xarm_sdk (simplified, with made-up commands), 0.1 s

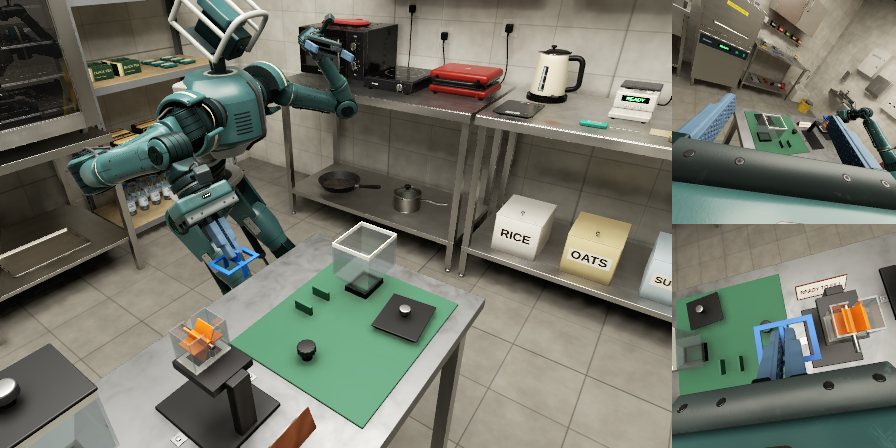R 444 -633 287, 59 -17 -79, -28 -96 0, 5. L 353 120 497, 69 -72 -7, -67 -68 30, 110. Base. Camera 868 -1193 738, -32 80 -51, 93 36 -2
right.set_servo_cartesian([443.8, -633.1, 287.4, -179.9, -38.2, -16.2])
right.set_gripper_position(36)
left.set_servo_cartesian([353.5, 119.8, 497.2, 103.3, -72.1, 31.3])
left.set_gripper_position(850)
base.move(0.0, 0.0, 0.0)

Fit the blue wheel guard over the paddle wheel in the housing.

right.set_servo_cartesian([429.9, -693.1, 294.4, -180.0, -38.2, -16.2])
right.set_gripper_position(0)
base.move(0.1, 0.1, 0.0)
